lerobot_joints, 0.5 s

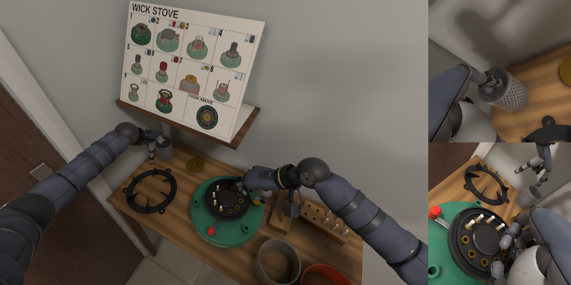R joints 35 33 -51 106 65 -62 -25, 463 -38 196, 3 10 -99, 27 96 10, 9, tips 17 30 106, 18 64 108, 6 44 74, -10 40 66, -22 40 59. L joints 37 40 -39 72 42 -50 16, 644 347 132, 0 0 -100, -100 4 0, 94, tips 15 8 124, 24 -102 126, 6 -102 126, -10 -40 66, -22 -39 60. Torso joints 827. Base. Camera 129 14 770, 68 12 -72, 18 -98 0
{"right_j1.pos": 34.7, "right_j2.pos": 33.2, "right_j3.pos": -50.6, "right_j4.pos": 105.8, "right_j5.pos": 64.8, "right_j6.pos": -61.9, "right_j7.pos": -25.2, "right_grip.pos": 9, "right_thumb_x.pos": 17.3, "right_thumb_y.pos": 29.8, "right_thumb_z.pos": 106.4, "right_index_x.pos": 17.7, "right_index_y.pos": 63.8, "right_index_z.pos": 107.5, "right_middle_x.pos": 6.2, "right_middle_y.pos": 43.6, "right_middle_z.pos": 73.9, "right_ring_x.pos": -9.6, "right_ring_y.pos": 40.3, "right_ring_z.pos": 66.1, "right_little_x.pos": -21.7, "right_little_y.pos": 39.6, "right_little_z.pos": 59.4, "left_j1.pos": 36.5, "left_j2.pos": 40.4, "left_j3.pos": -38.9, "left_j4.pos": 71.8, "left_j5.pos": 41.9, "left_j6.pos": -50.4, "left_j7.pos": 16.0, "left_grip.pos": 98, "left_thumb_x.pos": 15.2, "left_thumb_y.pos": 7.8, "left_thumb_z.pos": 124.3, "left_index_x.pos": 24.1, "left_index_y.pos": -101.5, "left_index_z.pos": 125.7, "left_middle_x.pos": 5.9, "left_middle_y.pos": -101.5, "left_middle_z.pos": 125.5, "left_ring_x.pos": -9.9, "left_ring_y.pos": -40.0, "left_ring_z.pos": 66.1, "left_little_x.pos": -21.5, "left_little_y.pos": -39.0, "left_little_z.pos": 59.7, "t1.pos": 827.4, "forward.pos": 0.0, "left.pos": 0.0, "turn_left.pos": 0.0}

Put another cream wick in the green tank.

{"right_j1.pos": 25.3, "right_j2.pos": 48.9, "right_j3.pos": -40.9, "right_j4.pos": 109.0, "right_j5.pos": 65.2, "right_j6.pos": -53.5, "right_j7.pos": -18.5, "right_grip.pos": 9, "right_thumb_x.pos": 17.3, "right_thumb_y.pos": 29.9, "right_thumb_z.pos": 106.3, "right_index_x.pos": 17.4, "right_index_y.pos": 63.7, "right_index_z.pos": 107.4, "right_middle_x.pos": 6.2, "right_middle_y.pos": 43.6, "right_middle_z.pos": 74.1, "right_ring_x.pos": -9.6, "right_ring_y.pos": 40.3, "right_ring_z.pos": 66.2, "right_little_x.pos": -21.6, "right_little_y.pos": 39.6, "right_little_z.pos": 59.5, "left_j1.pos": 36.5, "left_j2.pos": 40.4, "left_j3.pos": -38.9, "left_j4.pos": 71.8, "left_j5.pos": 41.8, "left_j6.pos": -50.4, "left_j7.pos": 16.0, "left_grip.pos": 98, "left_thumb_x.pos": 15.3, "left_thumb_y.pos": 7.9, "left_thumb_z.pos": 124.8, "left_index_x.pos": 23.7, "left_index_y.pos": -101.0, "left_index_z.pos": 125.5, "left_middle_x.pos": 5.9, "left_middle_y.pos": -102.2, "left_middle_z.pos": 125.4, "left_ring_x.pos": -10.7, "left_ring_y.pos": -40.1, "left_ring_z.pos": 66.2, "left_little_x.pos": -21.3, "left_little_y.pos": -39.1, "left_little_z.pos": 59.7, "t1.pos": 827.4, "forward.pos": -0.1, "left.pos": 0.0, "turn_left.pos": 0.0}
